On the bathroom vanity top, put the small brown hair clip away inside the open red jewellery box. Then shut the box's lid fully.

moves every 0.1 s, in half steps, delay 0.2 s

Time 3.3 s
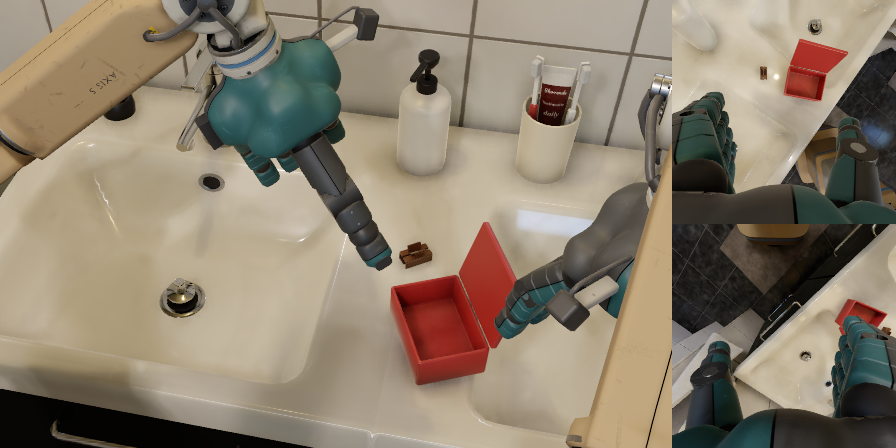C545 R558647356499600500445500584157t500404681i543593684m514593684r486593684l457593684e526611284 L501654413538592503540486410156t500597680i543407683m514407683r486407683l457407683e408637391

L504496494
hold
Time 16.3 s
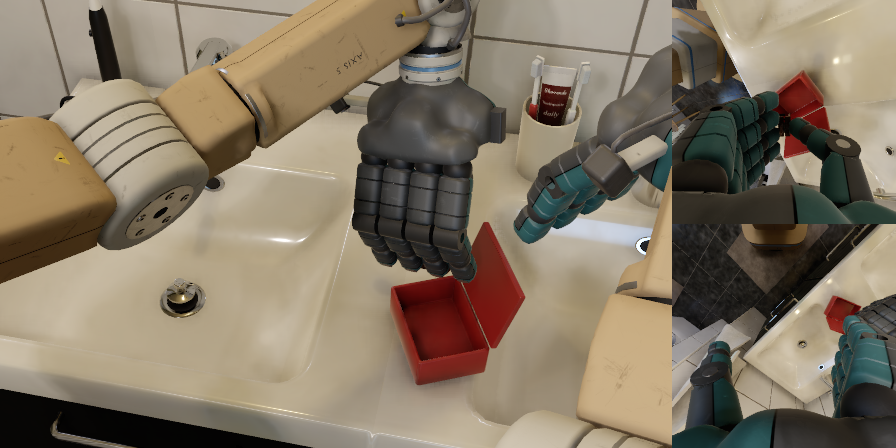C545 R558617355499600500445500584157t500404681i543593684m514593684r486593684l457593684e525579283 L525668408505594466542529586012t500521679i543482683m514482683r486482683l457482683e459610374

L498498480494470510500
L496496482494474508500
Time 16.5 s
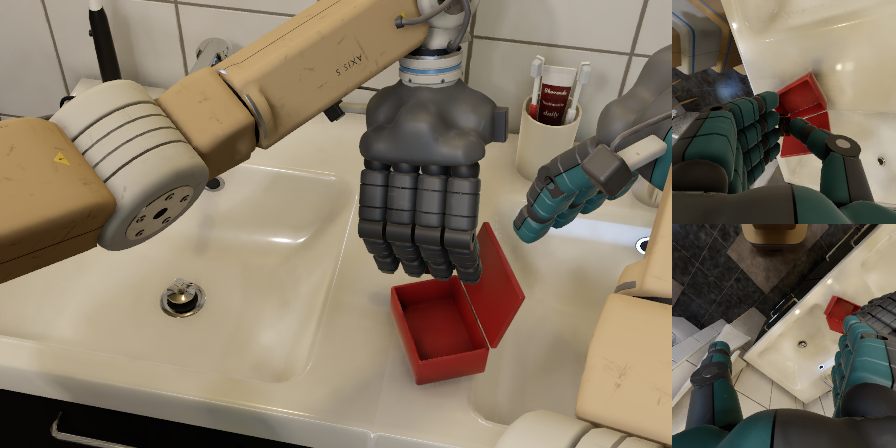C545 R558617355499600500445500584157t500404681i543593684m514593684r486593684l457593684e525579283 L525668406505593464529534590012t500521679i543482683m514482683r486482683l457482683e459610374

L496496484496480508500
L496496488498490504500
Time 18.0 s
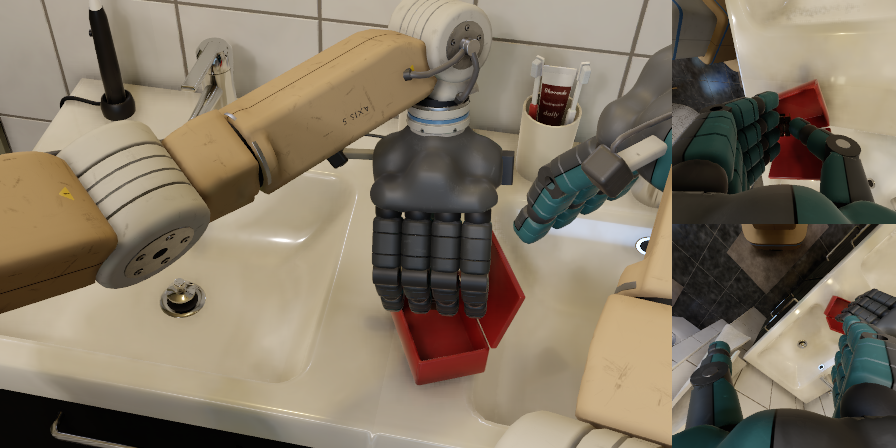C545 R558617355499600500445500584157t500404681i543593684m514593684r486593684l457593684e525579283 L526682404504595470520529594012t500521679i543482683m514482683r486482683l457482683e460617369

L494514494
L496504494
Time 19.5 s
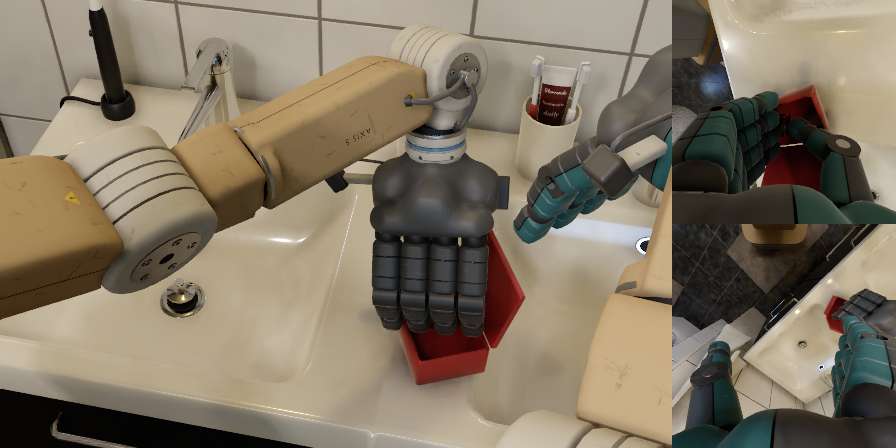C545 R558617355499600500445500584157t500404681i543593684m514593684r486593684l457593684e525579283 L526688404504595470520529594012t500521679i543482683m514482683r486482683l457482683e460617369

Lt500501500i500498500m500498500r500498500l500498500
Lt500501500i500497500m500497500r500497500l500497500
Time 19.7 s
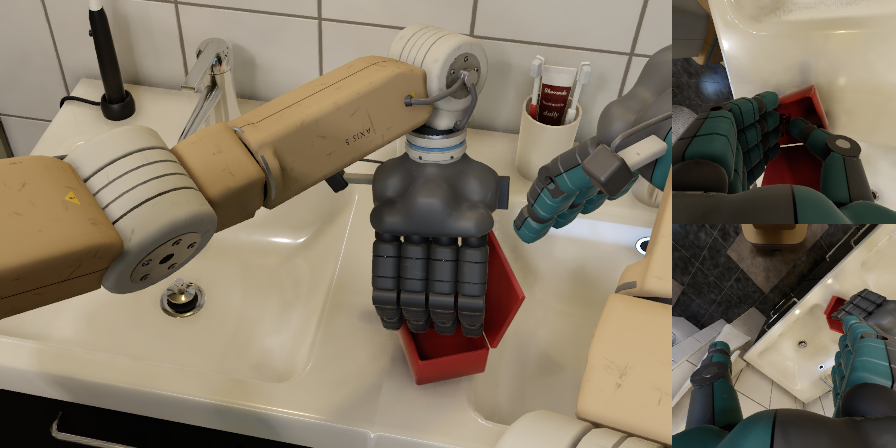C545 R558617355499600500445500584157t500404681i543593684m514593684r486593684l457593684e525579283 L526688404504595470520529594015t500523680i543482683m514482683r486482683l457482683e460617369

Lt500502500i500497500m500497500r500497500l500497500
Lt500506500i500495500m500494500r500494500l500495500
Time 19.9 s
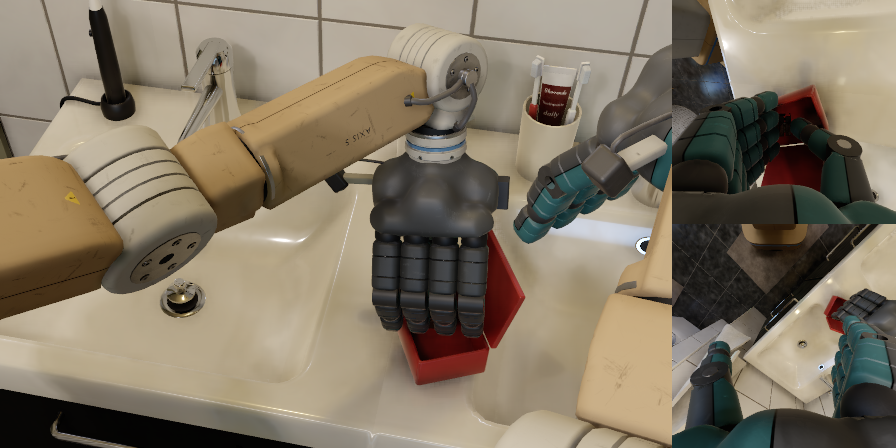C545 R558617355499600500445500584157t500404681i543593684m514593684r486593684l457593684e525579283 L526688404504595470520529594016t500523680i543481683m514481683r486481683l457481683e460617369

Li500495500l500495500
hold
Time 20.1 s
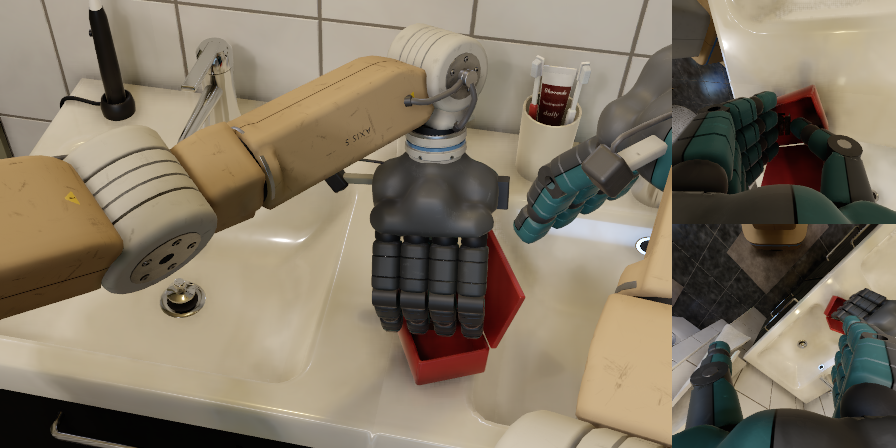C545 R558617355499600500445500584157t500404681i543593684m514593684r486593684l457593684e525579283 L526688404504595470520529594021t500524680i543478683m514478683r486478683l457478683e460617369

hold
L496482494i500499500l500499500
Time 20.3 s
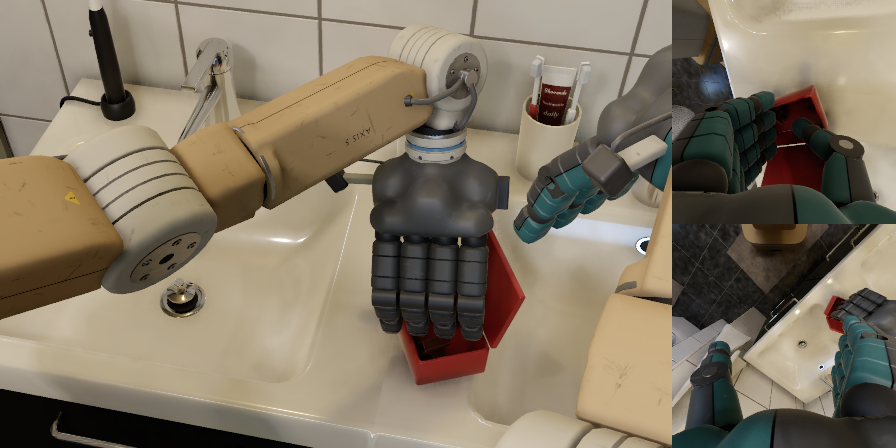C545 R558617355499600500445500584157t500404681i543593684m514593684r486593684l457593684e525579283 L526688404504595470520529594026t500527680i543475683m514475683r486475683l457475683e460617369

L496462494
L496436494
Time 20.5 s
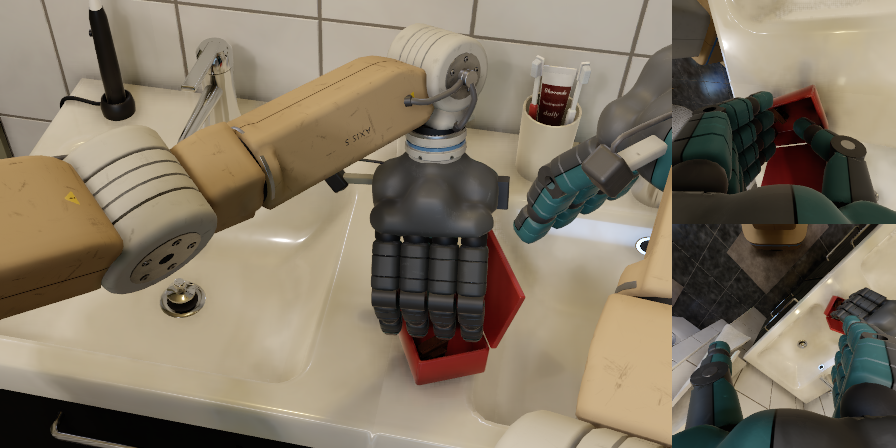C545 R558617355499600500445500584157t500404681i543593684m514593684r486593684l457593684e525579283 L526688404504595470520529594028t500528680i543475683m514475683r486475683l457475683e460617369

L496416494
L498410494
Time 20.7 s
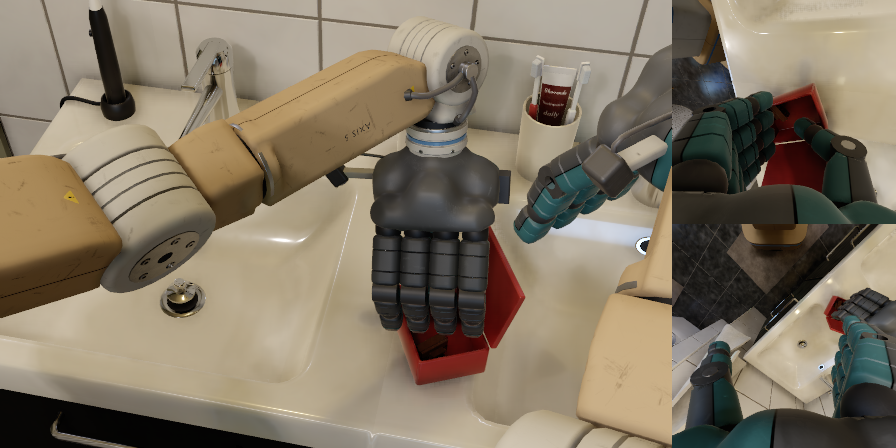C545 R558617355499600499445500584157t500404681i543593684m514593684r486593684l457593684e525579283 L526683405504595470520528594029t500529680i543474683m514474683r486474683l457474683e459617370

L498416494
L500436494
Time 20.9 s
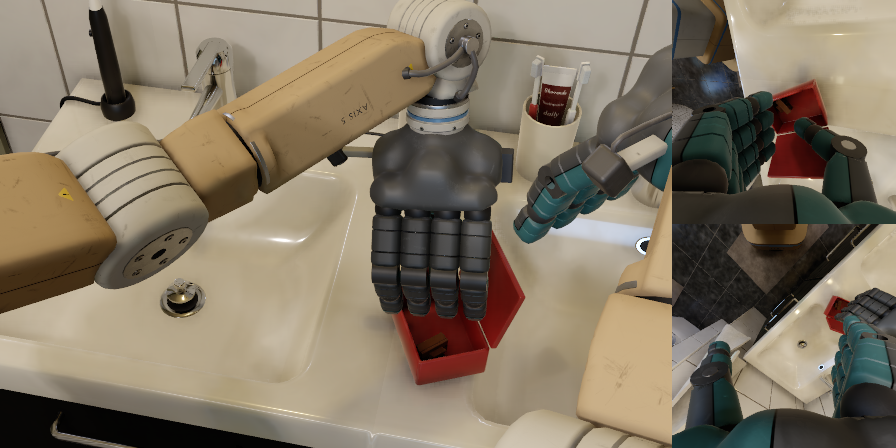C545 R558617355499600499445500584157t500404681i543593684m514593684r486593684l457593684e525579283 L526674404504596471520528594029t500529680i543474683m514474683r486474683l457474683e458616371

hold
L496490496
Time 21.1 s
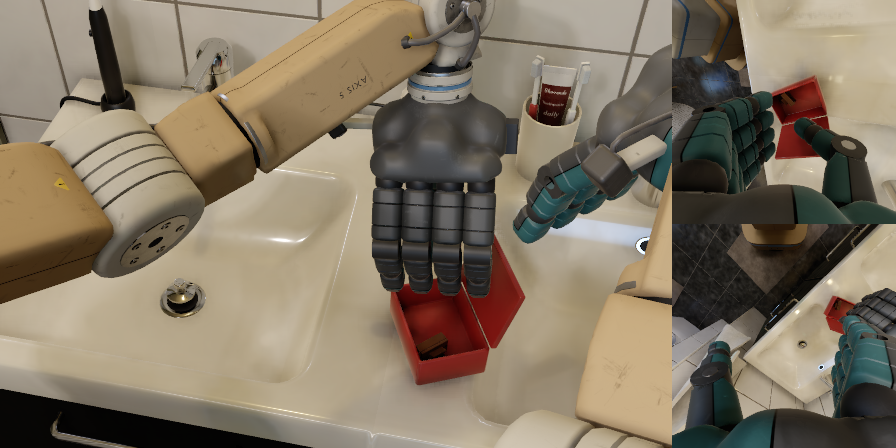C545 R557617355499600499445500584157t500404681i543593684m514593684r486593684l457593684e525579283 L526665404504596471520528594029t500529680i543474683m514474683r486474683l457474683e458614372

L496496496
hold
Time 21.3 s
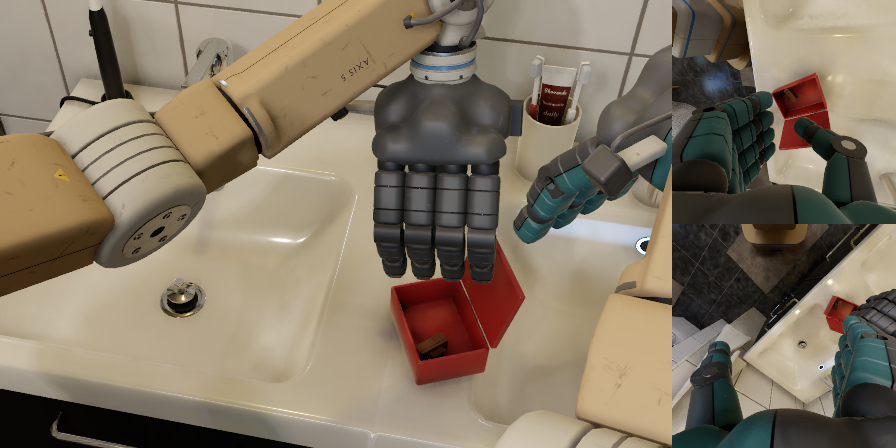C545 R558617355499600500445500584157t500404681i543593684m514593684r486593684l457593684e525579283 L526664404504595470520528594029t500529680i543474683m514474683r486474683l457474683e458613373

L508494490498500494500
L526490484494502486500
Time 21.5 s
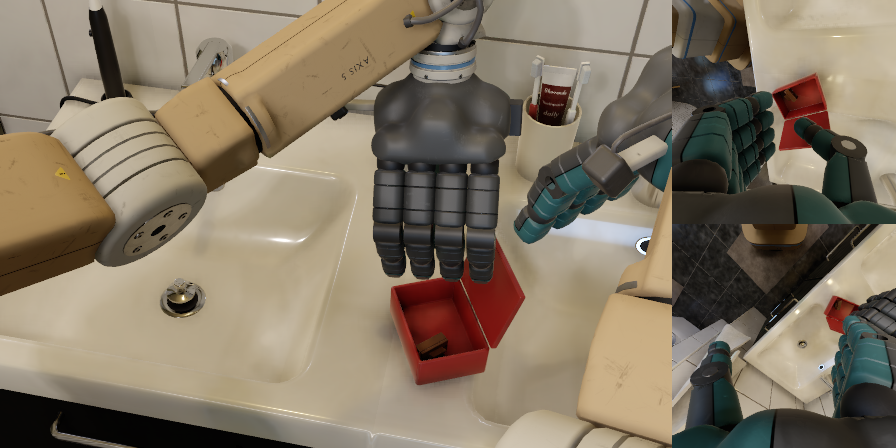C545 R558617355499600500445500584157t500404681i543593684m514593684r486593684l457593684e525579283 L526664405504595470520529594029t500529680i543474683m514474683r486474683l457474683e458613373

L542480479488502478500
L550470477484504472500
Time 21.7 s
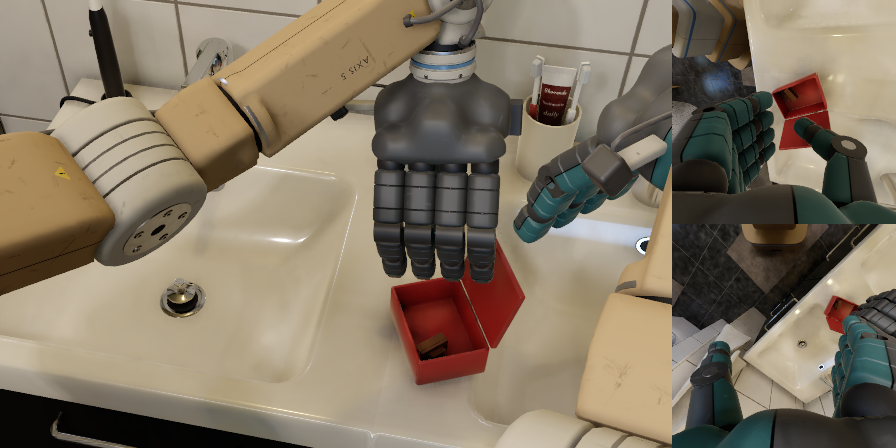C545 R558617355499600500445500584157t500404681i543593684m514593684r486593684l457593684e525579283 L529663403508594468522530593029t500529680i543474683m514474683r486474683l457474683e458613373

L554470475484504470500
L556482473483504468500
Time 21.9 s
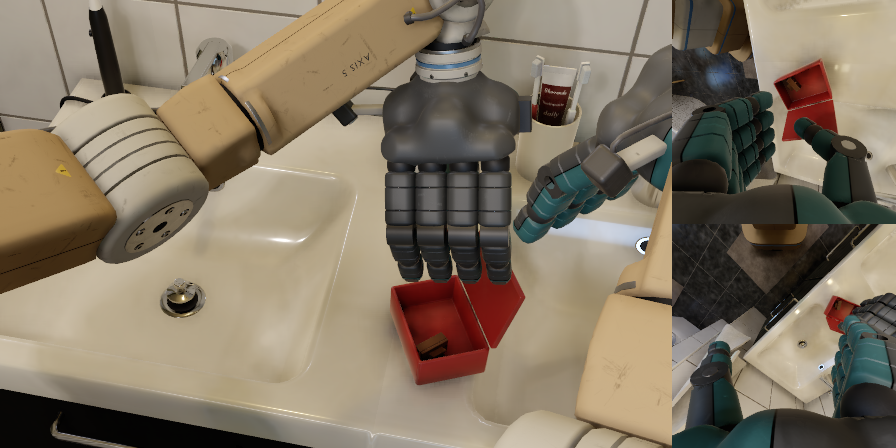C545 R558617355499600500445500584157t500404681i543593684m514593684r486593684l457593684e525579283 L534661402514592464525532591029t500529680i543474683m514474683r486474683l457474683e459611373

L550506475486502470500
L534538479490502476500
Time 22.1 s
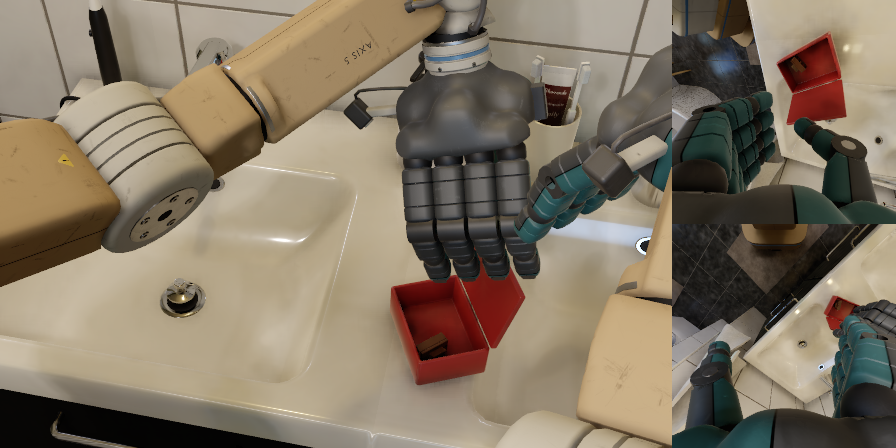C545 R558617355499600500445500584157t500404681i543593684m514593684r486593684l457593684e525579283 L540659400523587458530535589029t500529680i543474683m514474683r486474683l457474683e461609373

L518552484494500484500
L506550488
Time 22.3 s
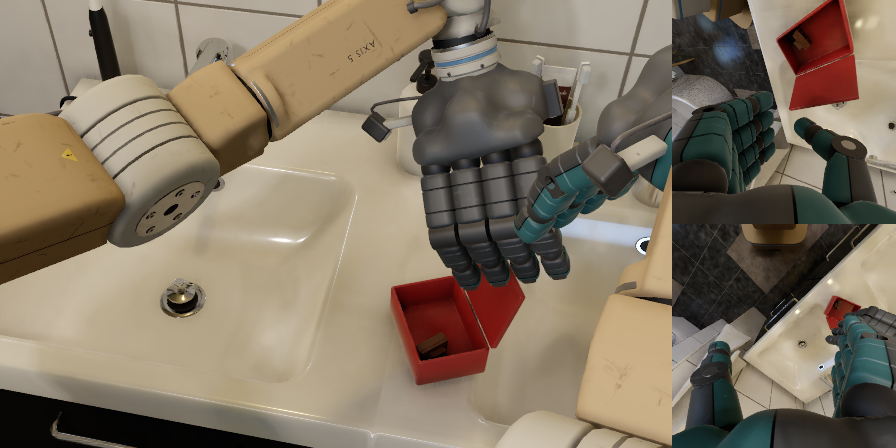C545 R558617355499600500445500584157t500404681i543593684m514593684r486593684l457593684e525579283 L546663397533581452535537586029t500529680i543474683m514474683r486474683l457474683e462609373

L496536490
L488520488
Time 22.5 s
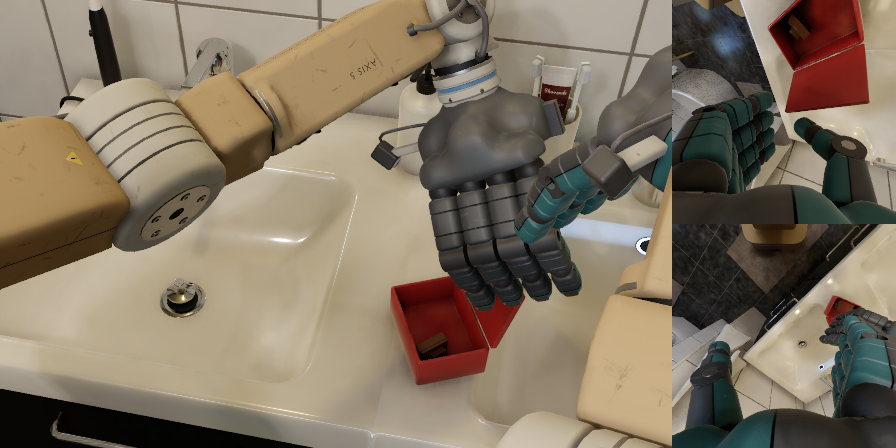C545 R558617355499600500445500584157t500404681i543593684m514593684r486593684l457593684e525579283 L548668397535580450536537585029t500529680i543474683m514474683r486474683l457474683e463608372

L478508488
L468492487
